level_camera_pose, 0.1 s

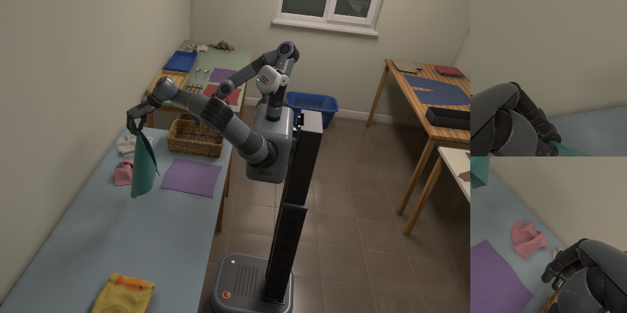R -75 1005 1739, 0 100 1, -99 0 -10, 42, tips 17 17 124, 26 76 125, 6 76 125, -15 76 121. L -332 834 1339, -9 99 -5, 90 10 43, 0, tips 12 -37 123, 24 -47 124, 6 -52 126, -13 -48 121. Base. Camera 2098, 5 57 82, 100 -9 0
R481751685500600501401500490042t500500500i500500500m500500500r500500500 L417709585491599495590510543000t500500500i500500500m500500500r500500500 B500500500

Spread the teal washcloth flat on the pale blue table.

L415710582492600495583509555000t509469486i498517491m500513494r499499500
